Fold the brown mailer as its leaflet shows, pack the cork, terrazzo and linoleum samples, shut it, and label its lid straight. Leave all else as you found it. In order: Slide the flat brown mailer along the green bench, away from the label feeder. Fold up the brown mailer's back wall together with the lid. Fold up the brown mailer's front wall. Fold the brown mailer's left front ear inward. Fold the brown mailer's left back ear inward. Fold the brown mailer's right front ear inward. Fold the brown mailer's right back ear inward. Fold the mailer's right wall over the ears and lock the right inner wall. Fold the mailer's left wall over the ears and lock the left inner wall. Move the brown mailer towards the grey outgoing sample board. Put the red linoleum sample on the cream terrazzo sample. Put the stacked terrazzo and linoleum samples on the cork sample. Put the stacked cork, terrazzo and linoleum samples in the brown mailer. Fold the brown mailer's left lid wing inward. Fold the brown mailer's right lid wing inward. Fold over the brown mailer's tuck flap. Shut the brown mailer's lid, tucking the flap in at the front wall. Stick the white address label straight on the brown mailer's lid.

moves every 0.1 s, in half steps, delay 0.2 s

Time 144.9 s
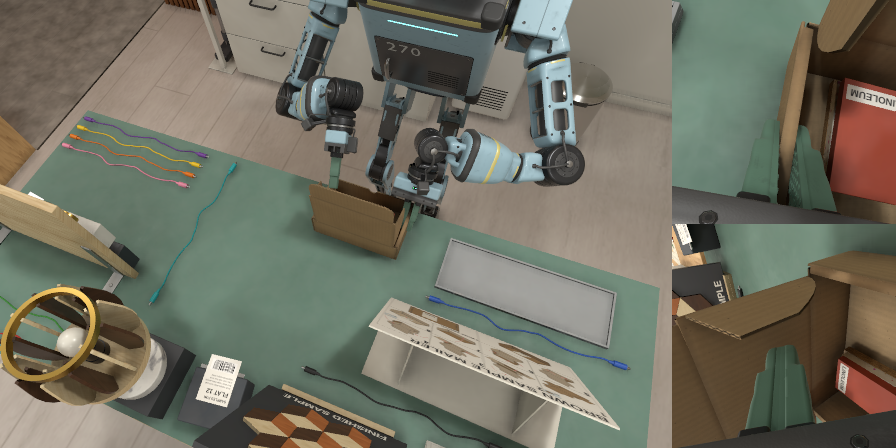C562 R487725393485557419511582556000e458746481 L532754376476579444408500539009e619726402

hold
R494484517508498488500
R487470533518498476500
R486464536521498472500
R487468531521496472500e485472474
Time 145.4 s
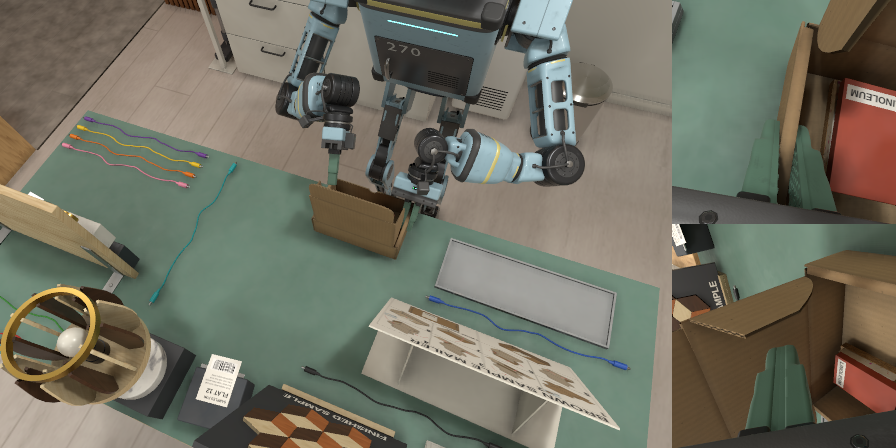C562 R486723395489561422515579560000e458745481 L532754376476579444408500539009e619726402

R484472519522496474500e471462475
R481478507524496473513e470460478
R482480498523496471500e471460481
R481484495521496472518e471462486
R482484492522496474500e471462486
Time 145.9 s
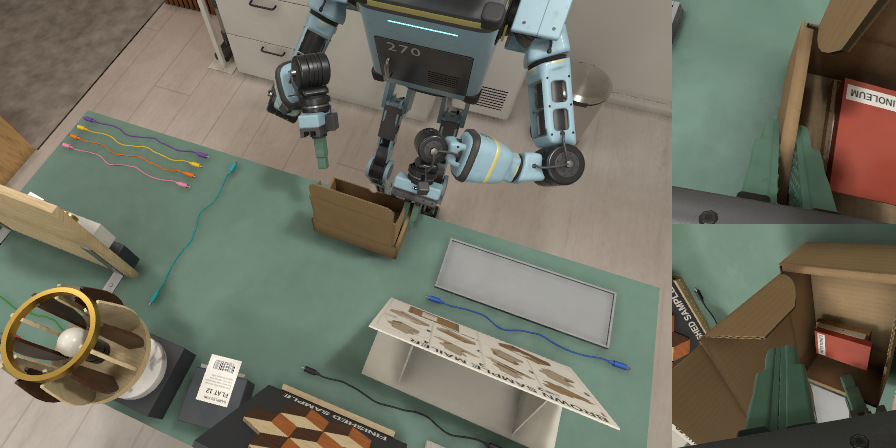C562 R481715401510577436531558575006e453738474 L532754376476579444408500539009e619726402

R481484490522496474506e473462487
R480484488521496472500e474462489
R480482488521498472506e475462491
R481482490521498472500e476460493
R483482490519496473506e478460494
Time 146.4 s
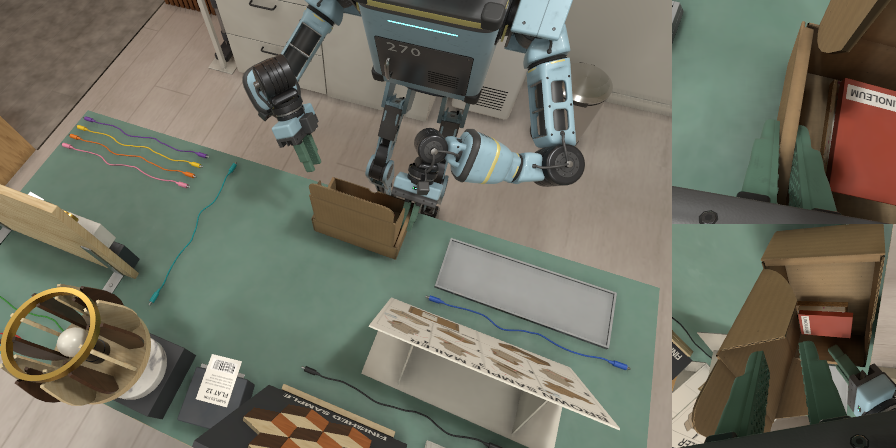C562 R476711398533583454539532586030e446727470 L532754376476579444408500539009e619726402

R481482486519496473500e481458490
R482480477520496475504e485454484
R487480456517496478500e492440473
R498482434514498481496e501430465
R526490429e511438463
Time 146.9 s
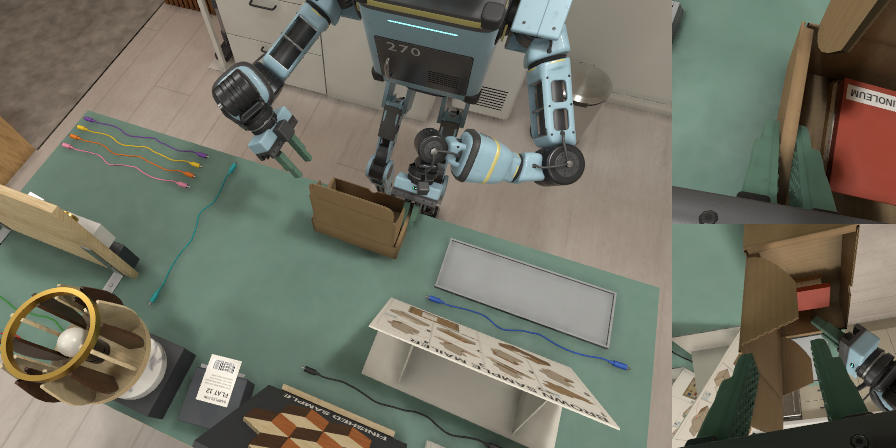C562 R471705393555579472540504591040e440715467 L532754376476579444408500539009e619726402

R556502435501500497492e528462461
R577512446e541488462
R583514459
R553510477
R519504493
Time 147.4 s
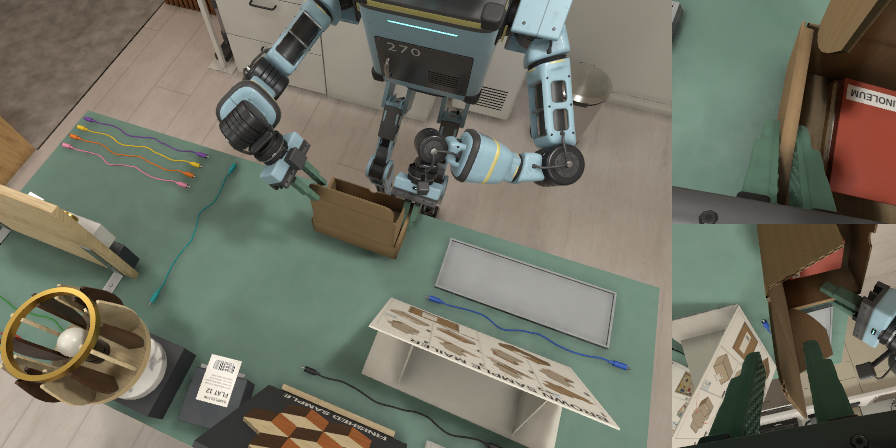C562 R484705376560576477540497592029e446702457 L532754376476579444408500539009e619726402

hold
hold
R500500500500502500492
hold
R498500501500500500492
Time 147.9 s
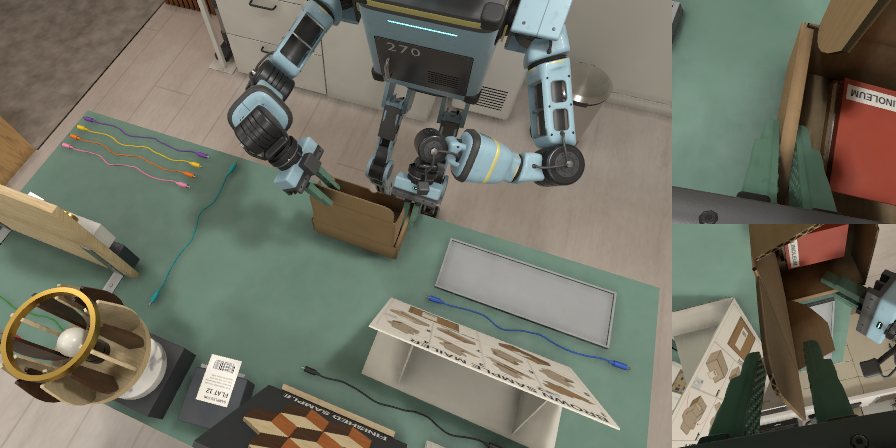C562 R488706375560576476540497592027e449703455 L532754376476579444408500539009e619726402

hold
R500500500500500500494
hold
R500500500500500500497
hold
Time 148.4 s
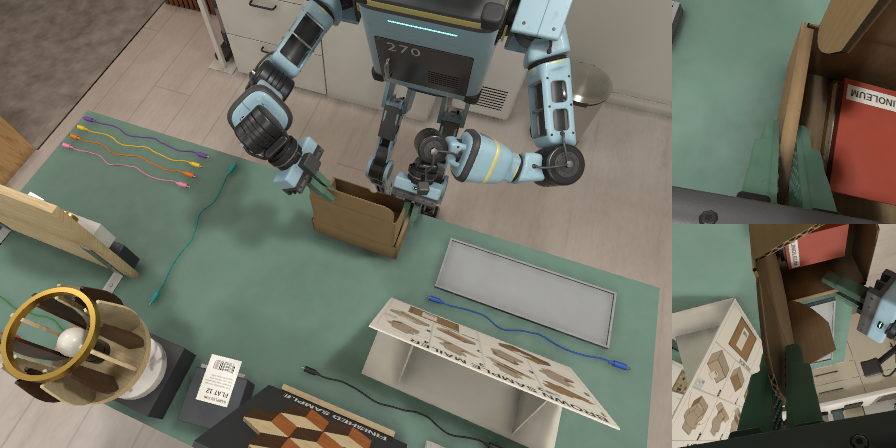C562 R488706375560576476541497591005e449703455 L532754376476579444408500539009e619726402

R500500500496500501500
R501500504486500508500
R503502507475500512500
R504502509467500515500
R503504507467500515500
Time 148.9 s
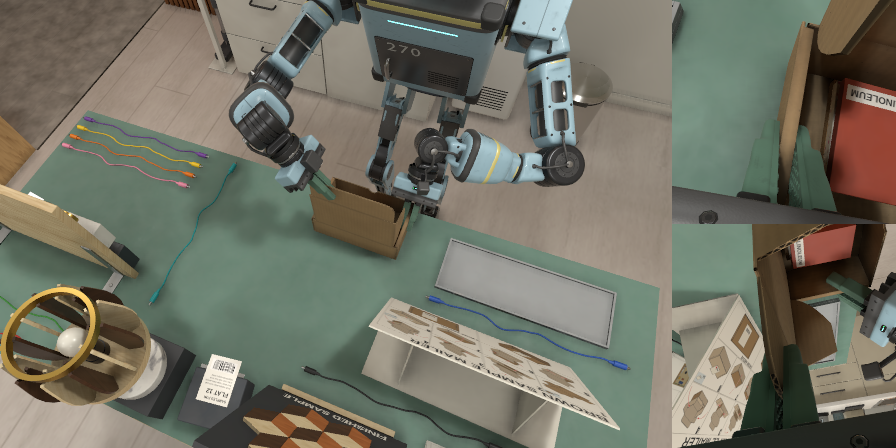C562 R489706375557576470540506591002e448704456 L532754376476579444408500539009e619726402

R505504507467500515500
R505504507465500516500
R503506507465500516500
R503506507465500516500
R503508507465500516500
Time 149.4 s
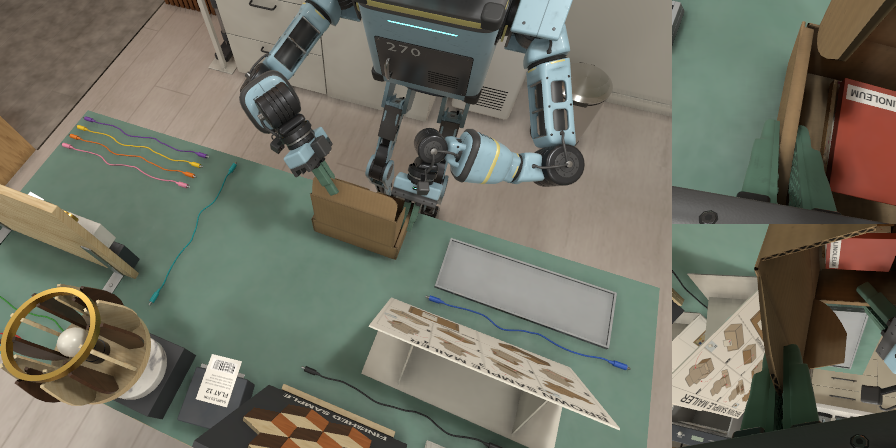C562 R490706378548570447537538585002e442713464 L532754376477579443408500538009e619726402

R504508505465502516500
R504508505465500516500
R504508505467500515500e489526537
R504510505467500515500
R503510503465500516500
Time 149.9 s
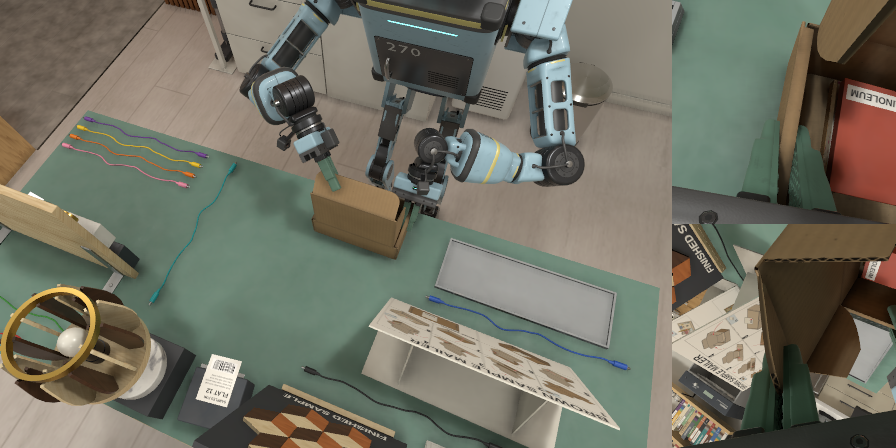C562 R491707380539556427530568567002e439722474 L532754376476579443408500538009e619726402

R503510503465500516500
R503510503467500515500
R503510503467502515500
R503510503467502515500
R503510501467500515500
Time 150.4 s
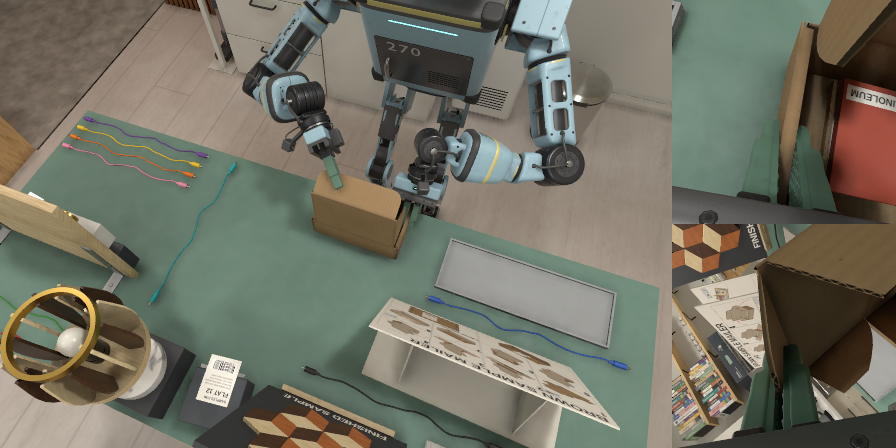C562 R491709382532535412519589542002e438731484 L532754376477579443408500538009e619726402

R502510499467500515500e509530533
R502510499467500515500e511530532
R503510501467500515500e517532532
R502510499467502515500e523532532
R502510499467502515500
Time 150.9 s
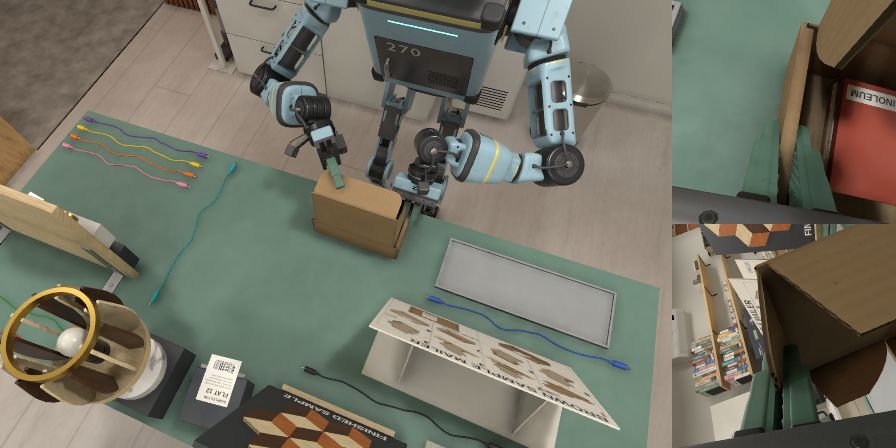C562 R492711383529510405506599512002e440740494 L532754376477579443408500538009e619726402

R502510499467500515500
R502510499469500514500
R501508497480500510500
hold
hold
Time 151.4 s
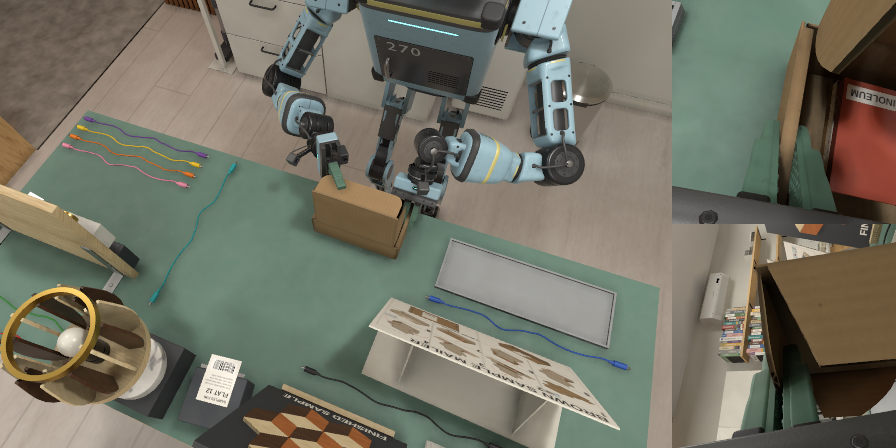C562 R492714384529485405493598482002e446748502 L532754376477579443408500538009e619726402

R501502497500502500522 L498500501500502500517
hold
L500498500
L502498499
R501502502502500499512 L503492501500500500510
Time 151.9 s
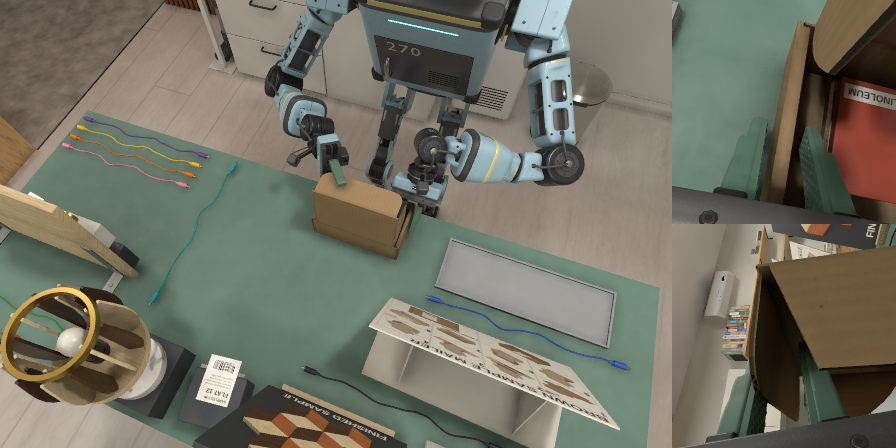C562 R492714384528484406492598481024e448749503 L531754377476579444408500539026e619726402

R506498521 L507460512
R511492543 L511424523
R518484555507502501500 L513418521506502504500
R525476552515504500500 L511430513514506509494
R526472522524508501500e494490468 L509458496521510515500
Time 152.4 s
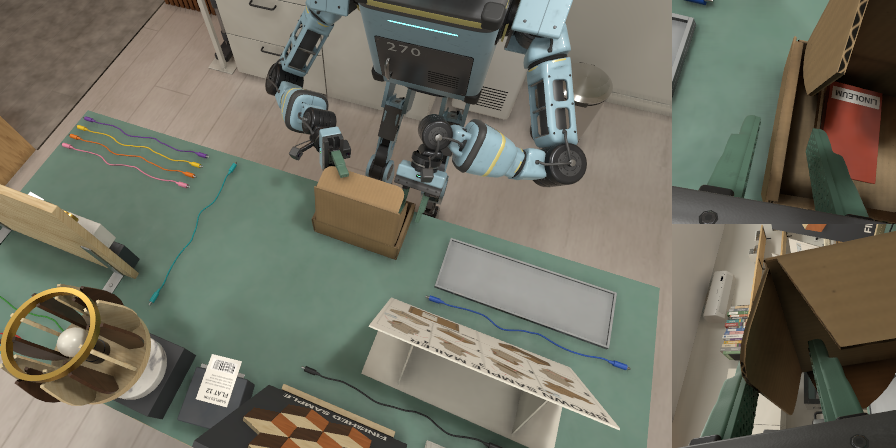C562 R494713390528485405492598483036e448750506 L533742380475579444408499540036e619724401

R525470492530510501500e496480426 L505486485527512519496e544492502
R523468478533510502500e507472405 L503500480530514520500
R524468480535508501500e516466399 L503498480530514520496
R522470480535510501500e521460397 L503498481530514520500
R522472480535510501503e528454396 L503500481530514520497
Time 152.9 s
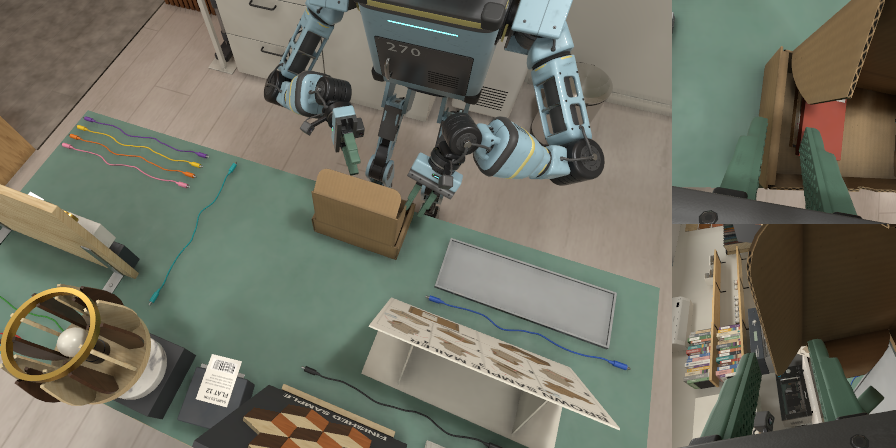C562 R501705392521510403491599509036e449747495 L535735378457584466415475546022e627720400

R523470482535510501500e532446401 L504498479529514519500
R521470483535510501500e536440406 L503498480529514519496
R521470483533510502500e540436411 L503496480528514521500
R520470481533510502500e543432418 L505496481528514521485
R523466471532510500500e548424425 L507494480530514520500
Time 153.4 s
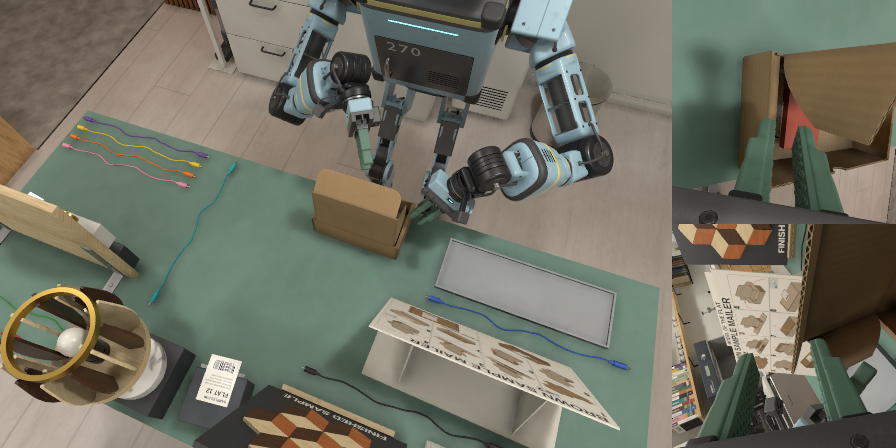C562 R507697387513541410492591541039e456734468 L536734372439579496428447545015e633721402

R521466455528510500500 L504494479530514520512
R514480432518506502500 L504496479529514519500
R509496415 L503494480529514519500
R507530420 L502494478527514519500
R505558436 L499500475527514519500
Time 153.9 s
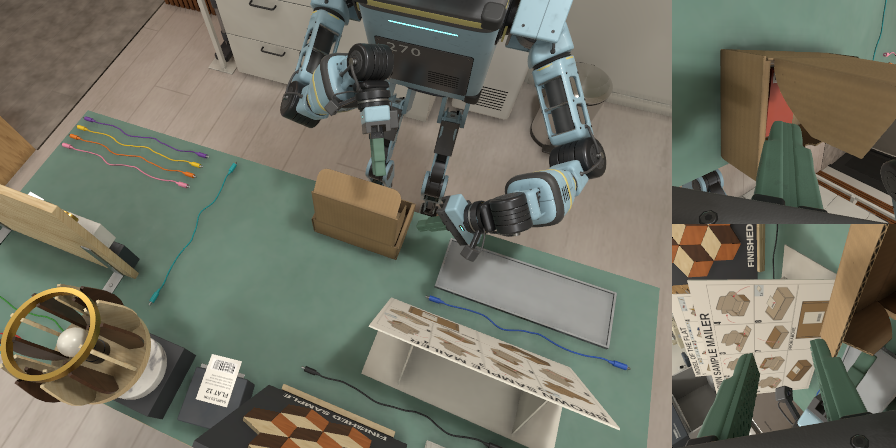C562 R513689374506562422495579562039e468715449 L538733367426562525447423535000e631723403

R502548462 L489514466524512516500
L477526458520510513500
L467534459512506508487
L462540464505502502500
L462542464
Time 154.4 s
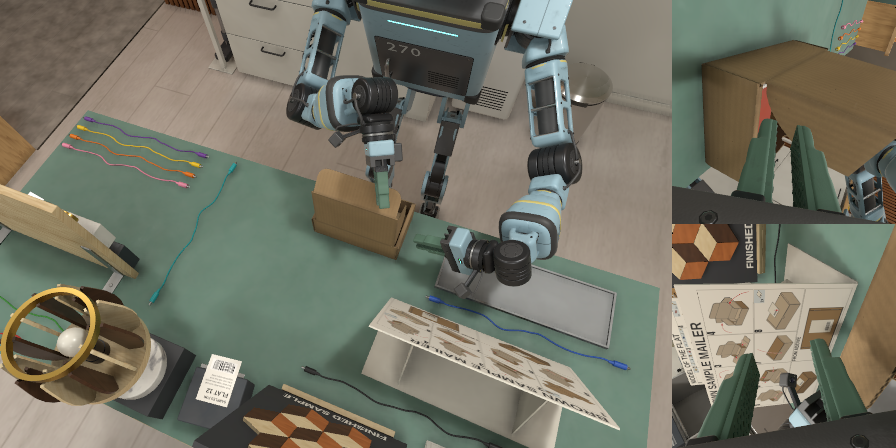C562 R514698363506561421495579561039e472716449 L534736358422541546465409521013e617722400

L453542478499498498500
L430542502
L420536525
L425524538
L446516543
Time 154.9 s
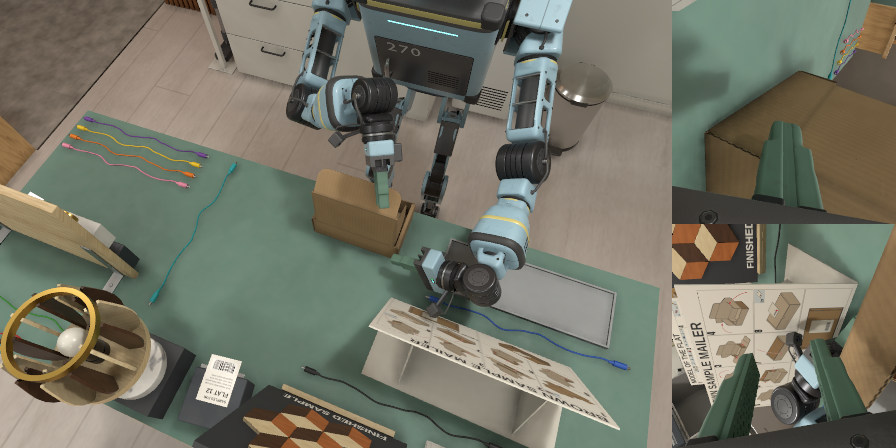C562 R514698363506561421495579561039e472716449 L519747354421540547465408520000e596715397

L473506541
L495502530
L501500514
hold
hold
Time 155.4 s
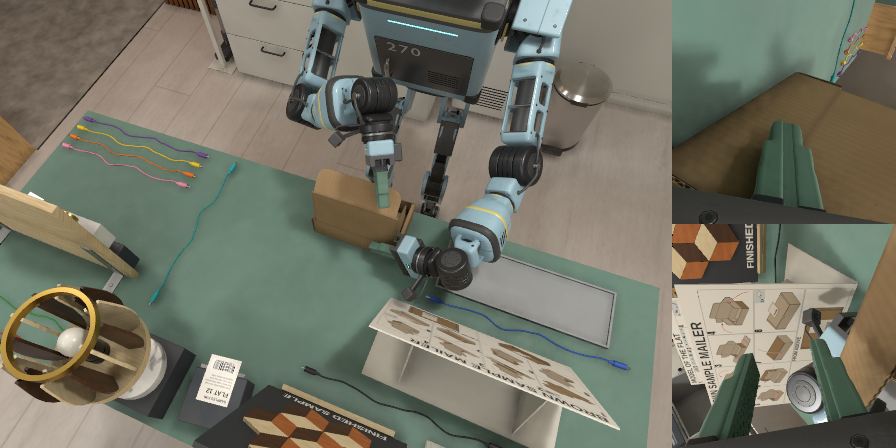C562 R514698363506561421495579561039e472716449 L510750364422541546464409521000e595724402

R507510519e493508505
R517520536
R520524544
R519522542
R517524543
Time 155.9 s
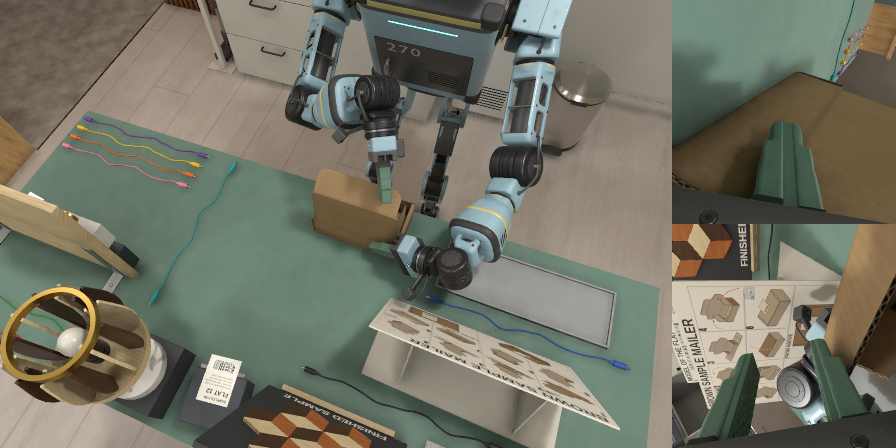C562 R516700368506561421495579561039e471719450 L510750364422541546464409521000e596724402

R519526542502500499500
R518528540
R517530538e496522517
R515530533
R513528527
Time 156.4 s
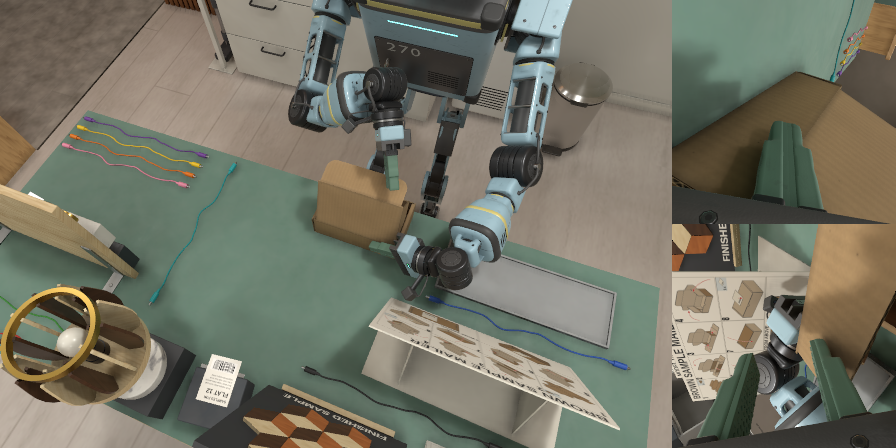C562 R521707380506561421496579561039e472727454 L510750364422541546464409521000e596724402

R511526522
R509522516
R506524510
R506526509
R504526505
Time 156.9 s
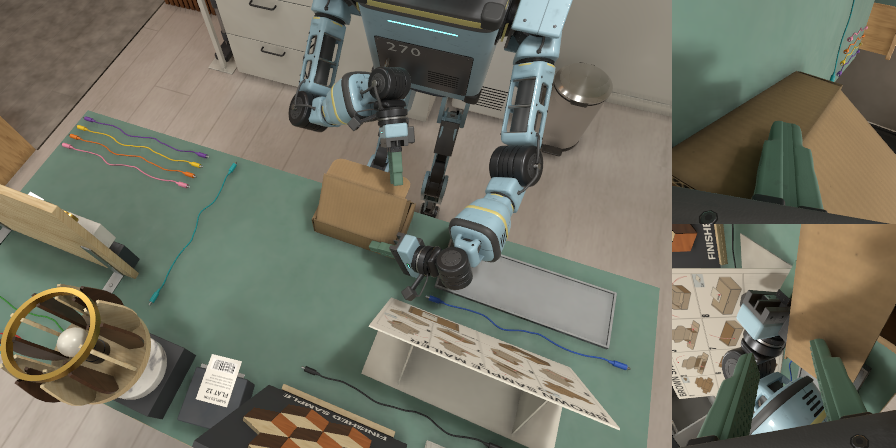C562 R524714386506561421495579561039e471732458 L510750364422541546464409521000e596724402

R503526503
R501528497
R500530494
R497530493e490510513
R496530491
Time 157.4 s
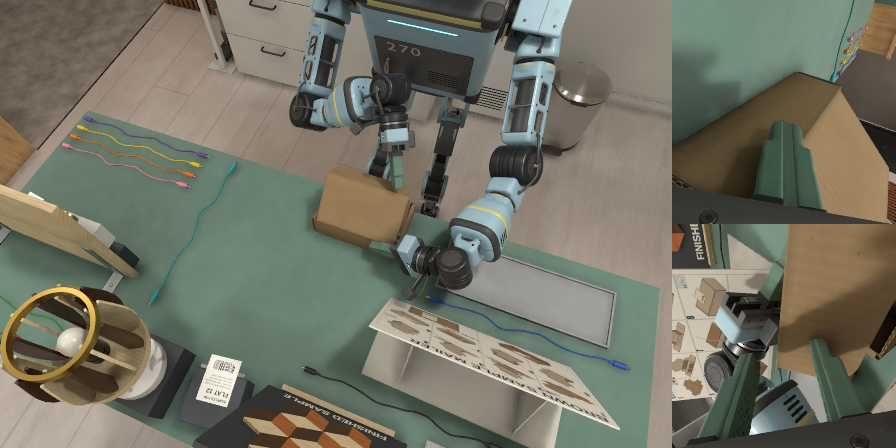C562 R525720388506562421495579561039e471736462 L510750364421541546464409521000e596724402

R496530489
R496532489
R496530491
R495532493500500500496
R497530497 L501500502
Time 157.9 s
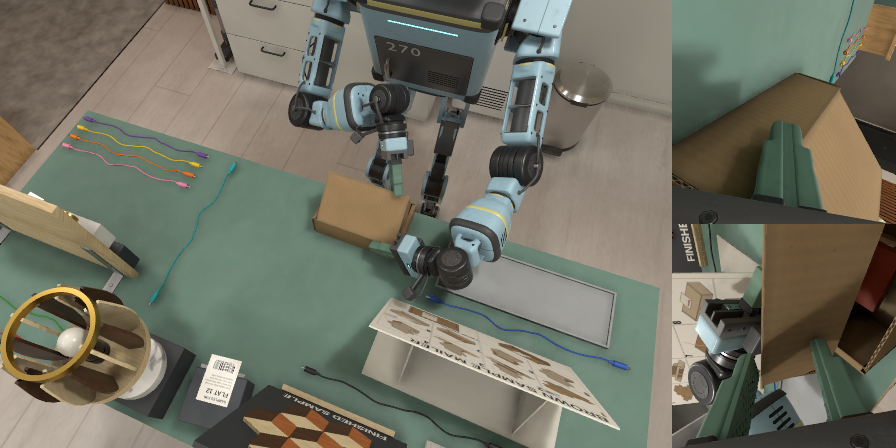C562 R525727387506562421496579561040e470739465 L510750363421541546464409521000e596724402

R496530501501500502495
R498528505
R499526507501502502494e493508514
R500524511
R501520513
